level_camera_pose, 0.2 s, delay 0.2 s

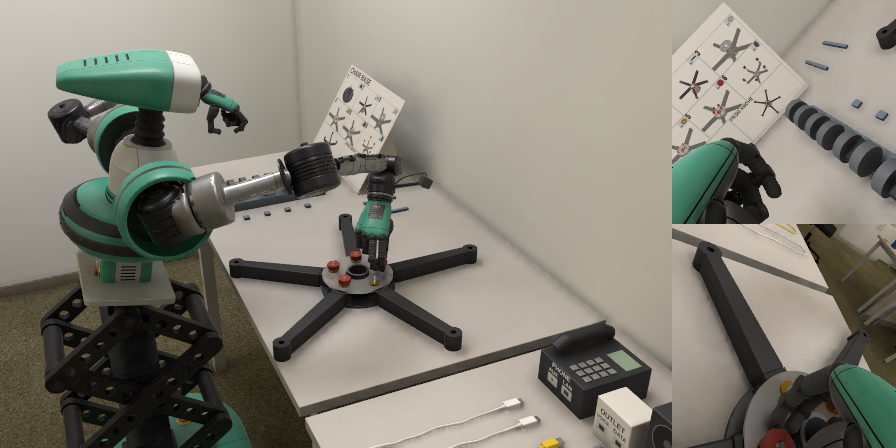R 79 892 1524, 1 100 0, -29 1 -96, 35, tips 15 21 124, 24 72 125, 6 72 125, -10 40 62, -21 39 57. L -333 772 2056, 1 100 1, -99 1 -11, 21, tips 17 -22 107, 17 -72 108, 7 -44 75, -9 -40 66, -22 -39 60. Base. Camera 954, -1 46 89, 100 3 0
R520723631501600500471501404035t500500500i500500500m500500500r500500500l500500500 L417693764501600501401501489021t500500500i500500500m500500500r500500500l500500500 B500500500

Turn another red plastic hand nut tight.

R520721631501600502541501409035r500500503l500500501 Lt499499500i500501500m499500500r500501500l500500499
